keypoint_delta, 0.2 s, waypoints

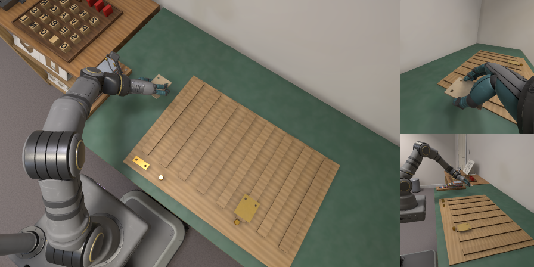R -114 749 450, 39 73 56, 88 -10 -47, 49, tips 13 8 105, 18 65 105, 4 74 105. Base. Camera 1702, 4 94 34, 100 -4 0

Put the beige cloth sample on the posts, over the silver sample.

R437494516512501491487504505t500507500i500501499m500493499 B500500500
